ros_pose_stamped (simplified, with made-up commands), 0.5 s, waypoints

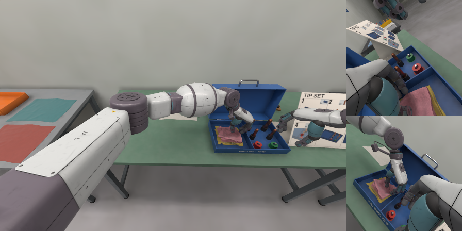R 530 -484 214, 0 0 -100, 95 30 0, 55, tips 21 20 153, 30 95 155, 6 96 154. L 683 -371 61, 1 -1 -100, 1 100 -1, 29, tips 22 -33 153, 30 -82 155, 5 -82 155. Base. Head 0 44. Camera 198 0 646, 72 0 -69, 0 -100 0
right_pose: {position: {x: 0.5298, y: -0.4839, z: 0.2136}, orientation: {x: 0.592, y: 0.806, z: -0.001, w: 0.001}}
right_gripper: {position: 0.0550}
right_thumb: {thumb_x: 0.0213, thumb_y: 0.0203, thumb_z: 0.1534}
right_index: {index_x: 0.0298, index_y: 0.0954, index_z: 0.1547}
right_middle: {middle_x: 0.0058, middle_y: 0.0959, middle_z: 0.1545}
left_pose: {position: {x: 0.6826, y: -0.3715, z: 0.0615}, orientation: {x: 0.006, y: 1.000, z: -0.004, w: 0.003}}
left_gripper: {position: 0.0289}
left_thumb: {thumb_x: 0.0215, thumb_y: -0.0332, thumb_z: 0.1528}
left_index: {index_x: 0.0295, index_y: -0.0825, index_z: 0.1547}
left_middle: {middle_x: 0.0055, middle_y: -0.0824, middle_z: 0.1547}
base: {forward: 0.0000, left: 0.0000, turn_left: 0.000}
head: {pan: 0.000, tilt: 0.767}

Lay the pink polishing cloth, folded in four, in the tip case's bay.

right_pose: {position: {x: 0.5297, y: -0.4839, z: 0.2137}, orientation: {x: 0.592, y: 0.806, z: -0.001, w: 0.001}}
right_thumb: {thumb_x: 0.0214, thumb_y: 0.0198, thumb_z: 0.1532}
right_index: {index_x: 0.0291, index_y: 0.0955, index_z: 0.1545}
right_middle: {middle_x: 0.0058, middle_y: 0.0955, middle_z: 0.1549}
left_pose: {position: {x: 0.7149, y: -0.3772, z: 0.0688}, orientation: {x: 0.006, y: 0.998, z: -0.003, w: 0.069}}
left_gripper: {position: 0.0293}
left_thumb: {thumb_x: 0.0215, thumb_y: -0.0333, thumb_z: 0.1528}
left_index: {index_x: 0.0295, index_y: -0.0829, index_z: 0.1548}
left_middle: {middle_x: 0.0055, middle_y: -0.0821, middle_z: 0.1548}
base: {forward: -0.0001, left: 0.0000, turn_left: 0.000}
